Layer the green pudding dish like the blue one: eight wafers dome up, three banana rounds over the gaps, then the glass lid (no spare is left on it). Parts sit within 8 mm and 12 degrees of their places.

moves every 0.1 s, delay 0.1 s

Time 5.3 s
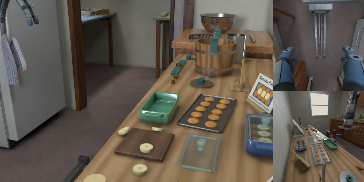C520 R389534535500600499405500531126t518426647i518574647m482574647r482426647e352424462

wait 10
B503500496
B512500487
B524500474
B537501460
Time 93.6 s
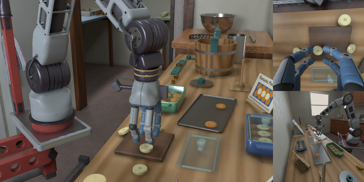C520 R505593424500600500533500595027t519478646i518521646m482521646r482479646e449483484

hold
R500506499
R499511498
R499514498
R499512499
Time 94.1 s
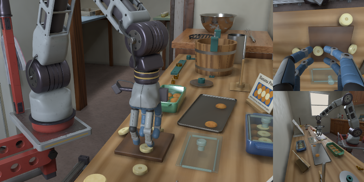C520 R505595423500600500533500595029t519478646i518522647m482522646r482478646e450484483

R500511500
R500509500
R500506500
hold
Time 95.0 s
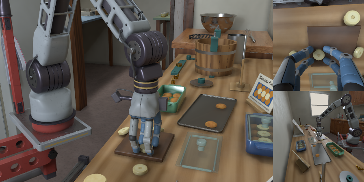C520 R504600423500600500533500595023t519480646i518520647m482520646r482480646e451485481

Rt500505500i500495500m500495500r500505500
Rt500505500i500495500m500495500r500505500
Rt500505500i500495500m500495500r500505500
Rt500501499i500497499m500498499r500502499
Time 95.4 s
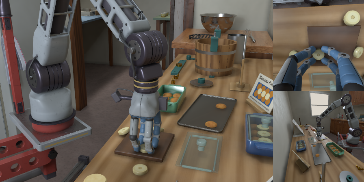C520 R504600423500600500533500595014t519486647i518515647m482516647r482485647e451485481

Rt500500499
hold
Ri500499499
hold
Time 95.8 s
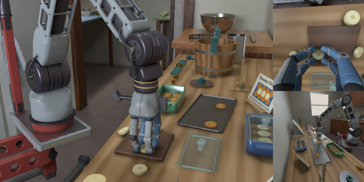C520 R504600423500600500533500595013t519485646i518514647m482515646r482485646e451485481

hold
R500494500
R500487500
R500477501
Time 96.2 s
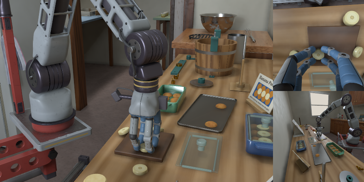C520 R504599423500600500533500595013t519485646i518515646m482515646r482485646e451485482

R501473505
R506476520
R511485537
R513493550
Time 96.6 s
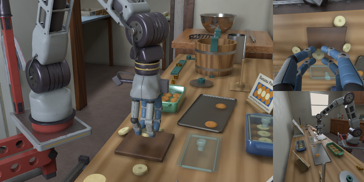C520 R506589428500600500533500595013t519485646i518515646m482515646r482485646e448482486

R514498554
R514500556
R515501556
R515500556
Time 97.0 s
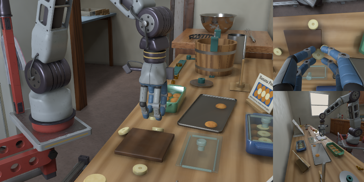C520 R511588450499600499533501595013t519485646i518514646m482515646r482485646e446479497

R515500555
R514500555
R515500555
R515500556
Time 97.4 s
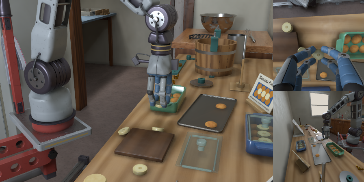C520 R517588472499600499533501595013t519485646i518514646m482515646r482485646e444477505

R515500555
R513500551
R512501544
R508504531
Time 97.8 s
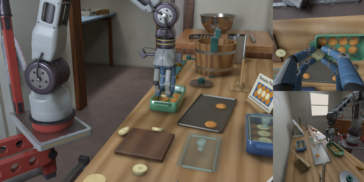C520 R523588493499600499533501595013t519485646i518514646m482515646r482485646e445477511

R505507518
R502506507
hold
hold
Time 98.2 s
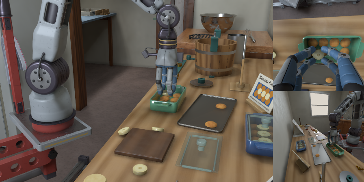C520 R525590500499600499533501595013t519485646i518514646m482515646r482485646e447477513

hold
hold
R500507500
R499514500500501499500
R499517499
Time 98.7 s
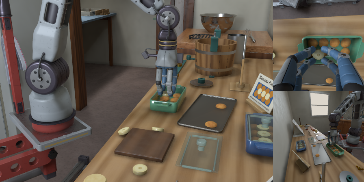C520 R525592500499600500533500595013t519485646i518514646m482515646r482485646e447477513

R499514499
R500513499
R500511499
hold
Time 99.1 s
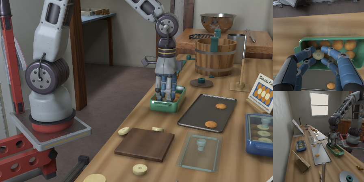C520 R525598499500600500533500594013t519485646i518514646m482515646r482485646e450478512

R499502500
hold
R500500500
hold
Rm500499500r500501500
Ri500499500m500499500r500501500
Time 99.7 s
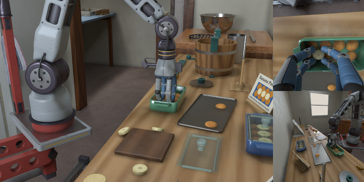C520 R525599499500600500533500594013t519485646i518514646m482515646r482485646e451478512

Rt500499500i500501500m500501500r500499500
Rr500499500
Rt500498500i500502500m500502500r500498500
hold
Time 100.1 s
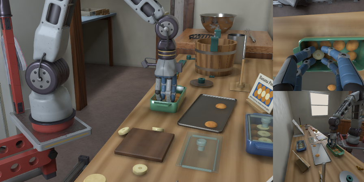C520 R525599499500600500533500594015t519485646i518515646m482516646r482484646e451478512

hold
Rr500498500
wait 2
R500491501
R500482501r500497500
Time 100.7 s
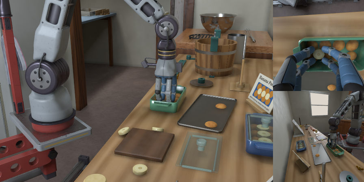C520 R525599499500600500533500594018t519483646i518517646m482517646r482484646e451478512

R499475494i500501500r500499500
R497476484t500499500
R492483468m500501500
R488493455500500501500i500501500
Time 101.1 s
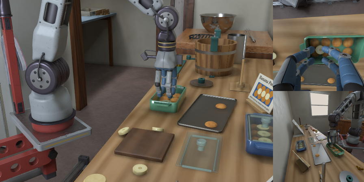C520 R524590497500600500533500594018t519483646i518517647m482517646r482482646e446477512

R487499447
R487500445
R486501445
R486501446
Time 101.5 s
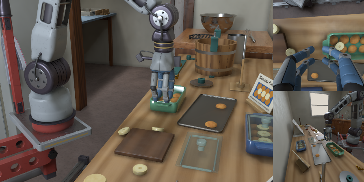C520 R519589477500600500533500594020t519482646i518518647m482518646r482482646e444477507

R486500446
R486499446
R486500446
R486500446
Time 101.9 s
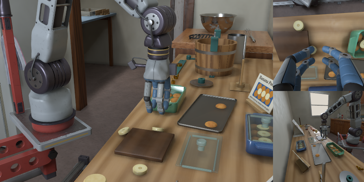C520 R514589456500600501533499594020t519482646i518518647m482518646r482482646e445478500

R486500446
R486500446
R486500446
R486500446
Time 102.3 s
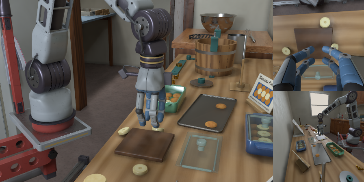C520 R508589434500600501533499594020t519482646i518518647m482518646r482482646e447481491

R487501447
R488502450
R490507459
R492513470
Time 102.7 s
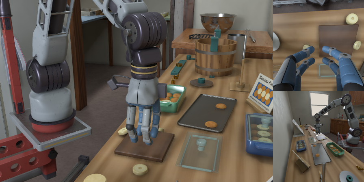C520 R503589413500600501533499594020t519482646i518518647m482518646r482482646e449485479

R496517484
R499517494499500500500
R500511500
hold
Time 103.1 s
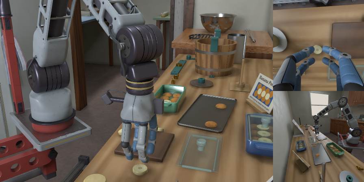C520 R500595404500600500533500594020t519482646i518518647m482518646r482482646e451489473

R500500500
hold
hold
R499506498t500496500i500504500m500504500r500496500
R499512497t500495500m500505500
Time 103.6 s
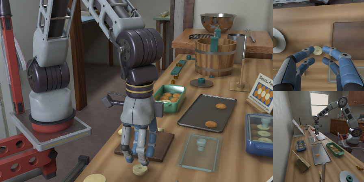C520 R500596405500600500533500594020t519482646i518518647m482518646r482482646e451489472

R498514497i500504500m500504500
R499511499
R500510499
R500510500
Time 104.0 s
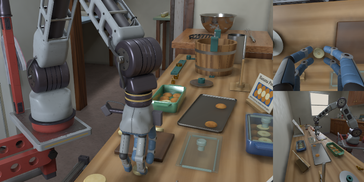C520 R500601404500600500533500594029t519477646i518522647m482522647r482478646e452490470

R500506500
R500502500
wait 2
Rt500503500i500496500m500497500r500503500
Rt500504500i500495500m500495500r500504500
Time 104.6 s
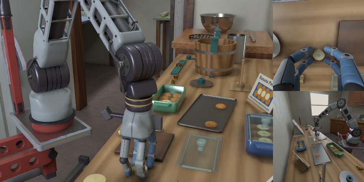C520 R500603404500600500533500594029t519477646i518523647m482522647r482478646e453491469

Rt500504500i500495500
Rt500504500i500495500m500495500r500504500
Rt500504500i500495500m500495500r500504500
Rt500504500i500495500m500495500r500504500
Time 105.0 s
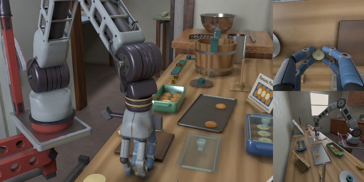C520 R500603404500600500533500594020t519482646i518517647m482518647r482482646e453491469

Rt500504500i500495500m500495500r500504500
Rt500501500i500498499m500498499r500501500
Ri500498499m500498499
Rr500501499
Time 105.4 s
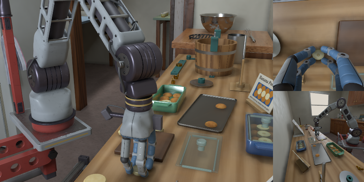C520 R500603404500600500533500594014t519485647i518514647m482515647r482484647e453491469

Rr500502499
hold
hold
R500495500
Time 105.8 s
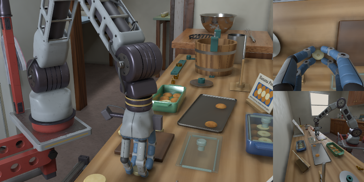C520 R500603404500600500533500594014t519484647i518514647m482515647r482484646e453491469

R500488500
R500478500
R500473502
R503470512
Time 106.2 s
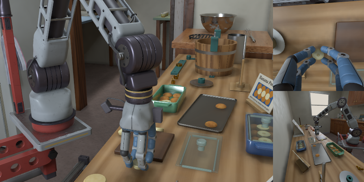C520 R500597404500600500533500594014t519484647i518514647m482515647r482484646e452490471

R507473525
R511483540
R514494549
R515499554
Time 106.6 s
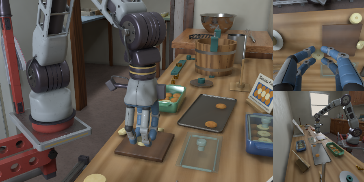C520 R503588415500600500533500594014t519484647i518514647m482515647r482484646e449485479

R515500555i500499499
R514500555
R515501554
R514500554
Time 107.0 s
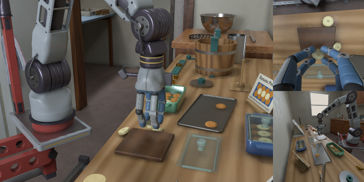C520 R509588437500600499533501594014t519484647i518514646m482515647r482484646e447481491

R515500554
R515500554
R515501554i500499500
R514500554
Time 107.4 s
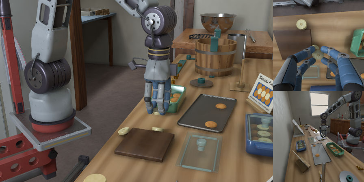C520 R515588459500600499533501594014t519484647i518514646m482515647r482484646e446478500

R515500554
R515500554
R515500554
R514500554
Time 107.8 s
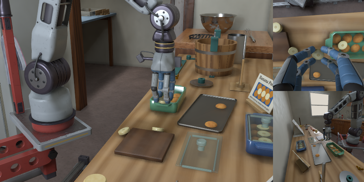C520 R521588480499600499533501594014t519484647i518514646m482515647r482484646e445477508

R514500554
R514500554
R515500553
R514500549
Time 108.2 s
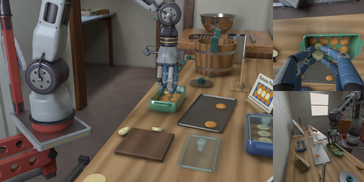C520 R527588502499600499533501594014t519484647i518514646m482515647r482484646e446477513

R512501542
R507504530
R504507518
R502506507
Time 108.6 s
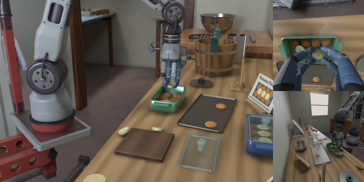C520 R531589517499600499533501594014t519484647i518514646m482515647r482484646e450478518

R501503502501500500500
hold
hold
hold
R500507500
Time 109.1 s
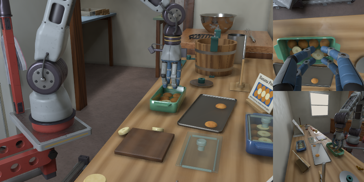C520 R531591518499600500533501594014t519484647i518514646m482515647r482484646e451478518

R501513501
R501517501
R500515501
R500513501
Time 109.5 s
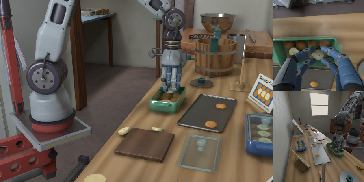C520 R531596519499600500533501594014t519484647i518514646m482515647r482484646e453479518

R501510501
R500506501
hold
hold
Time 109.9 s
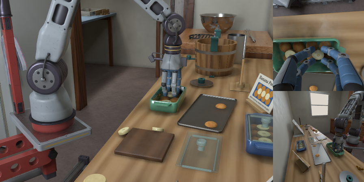C520 R531599519499600500533501594014t519484647i518514646m482515647r482484646e456480518

hold
Rm500499500r500501500
Ri500499500m500499500r500501500
Rt500499500i500501500m500501500r500499500
hold
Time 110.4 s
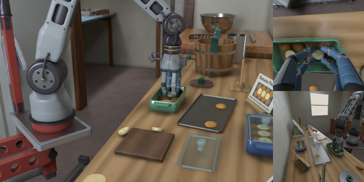C520 R531599519499600500533501594014t519484647i518514646m482515647r482484647e456480518

Rt500498500i500502500m500502500r500498500
Rt500498500i500502500m500502500r500498500
Ri500502500m500502500
Ri500502500m500502500
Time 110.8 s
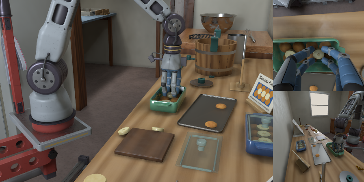C520 R531599519499600500533501594018t519482647i518516646m482517647r482482647e456480518

Ri500502500
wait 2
R500491499
R499481497
R498472492500503499500
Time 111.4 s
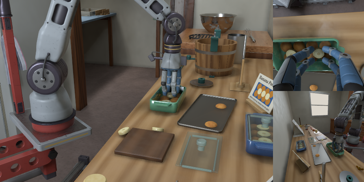C520 R531597519499600500533501594021t519482647i518518646m482518647r482481647e455480518

R496471486499507499500
R492480472497517498500
R489492460495526498500
R487499452494532497500
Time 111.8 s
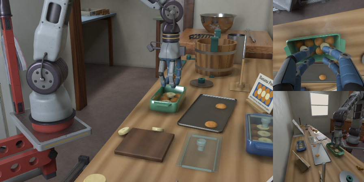C520 R529588511501600497548502588021t519482647i518518647m482518647r482481647e448477517

R487500451493533497500
R487500451493533497500
R488500452493533497500
R487500452493533496500
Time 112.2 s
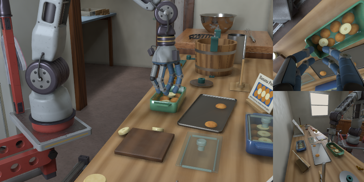C520 R524588491502599487582506557021t519482647i518518646m482518647r482481647e443476514

R487500452493533497500
R487500452493533497500
R488500451493533497500
R487500452493532497500
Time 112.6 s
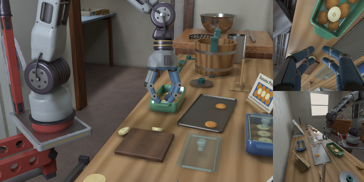C520 R519587471498598478599505514021t519482647i518518646m482518647r482481647e443476510

R488501455493530497500
R491506466495523497500
R495513478497515498500
R498518489498508500500
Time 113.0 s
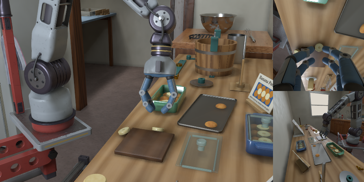C520 R514589455493596473597500477021t519482647i518518647m482518647r482481647e446477506

R499518497
R500512500
hold
hold
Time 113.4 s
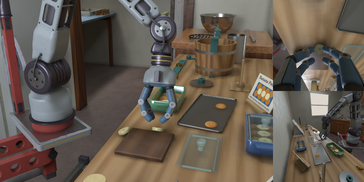C520 R514595453491595472596500472021t519482647i518518646m482518647r482481647e450479503

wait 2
R501505501498503500500t500497500i500504500m500503500r500497500
R502509502496507501500t500494500i500506500m500506500r500495500
R503512501495507501500t500495500r500495500
R502511500497505501500
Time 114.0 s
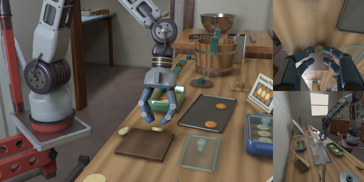C520 R514597454490595470595500468026t519479647i518521647m482521647r482479647e452480503

R500511498
R499509497
R499505498
R499502499
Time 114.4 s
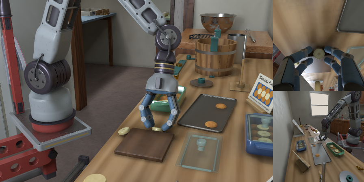C520 R514601453487594468593500464032t519476647i518524647m482524647r482476647e455481502

hold
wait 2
Rt500504500i500497500m500496500r500503500
Rt500505500i500495500m500494500r500505500
Rt500505500r500505500
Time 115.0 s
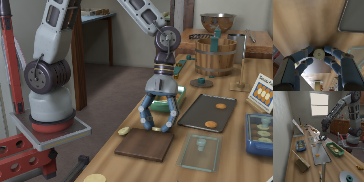C520 R514601453487594468593500464029t519478647i518523647m482523647r482477647e456481502

Rt500505500i500495500m500494500r500505500
Rt500505500i500495500m500494500r500505500
Rt500505500i500495500m500494500r500505500
Rt500505500i500495500m500494500r500505500
